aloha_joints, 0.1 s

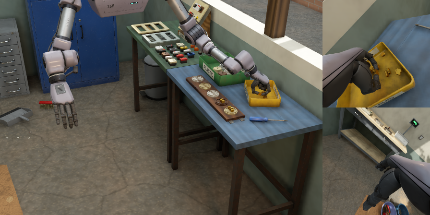R joints 25 25 93 25 -81 1, 592 -425 998, 0 0 -100, 100 0 0, 96, tips 15 -12 123, 26 105 124, 5 106 125, -16 106 122, -40 102 103. L joints 10 28 64 -4 -57 63, 467 600 794, 0 -1 -100, -47 -88 1, 4, tips 14 -33 108, 22 -59 111, 5 -45 63, -12 -43 56, -28 -40 51. Torso joints 518. Base. Camera 1955 -669 1820, -78 36 -50, 42 91 0
[0.179, 0.497, 1.124, -0.072, -0.994, 1.103, 0.04, 0.014, -0.033, 0.108, 0.022, -0.059, 0.111, 0.005, -0.045, 0.063, -0.012, -0.043, 0.056, -0.028, -0.040, 0.051, 0.441, 0.443, 1.619, 0.438, -1.409, 0.020, 1.00, 0.015, -0.012, 0.123, 0.026, 0.105, 0.124, 0.005, 0.106, 0.125, -0.016, 0.106, 0.122, -0.040, 0.102, 0.103, 0.518, 0.000, 0.000, 0.000]

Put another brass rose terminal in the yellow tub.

[0.200, 0.468, 1.038, -0.117, -0.921, 1.115, 0.00, 0.019, -0.054, 0.096, 0.020, -0.037, 0.094, 0.005, -0.045, 0.063, -0.012, -0.043, 0.055, -0.028, -0.041, 0.051, 0.441, 0.442, 1.619, 0.438, -1.409, 0.020, 1.00, 0.015, -0.012, 0.123, 0.026, 0.105, 0.124, 0.005, 0.106, 0.125, -0.016, 0.106, 0.122, -0.040, 0.102, 0.103, 0.518, 0.000, 0.000, 0.000]
